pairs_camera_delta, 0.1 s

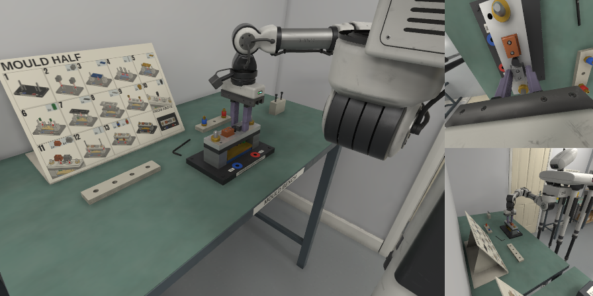R 49 -66 747, -3 86 50, -73 -36 58, 29. Base. Camera 418, 4 -86 -51

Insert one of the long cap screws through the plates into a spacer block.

position x=+2 y=-16 z=-6 rotation rx=-0.1 ry=+0.0 rz=-0.1 grip=+1 | base forward=+0 left=+0 turn_left=+0.0
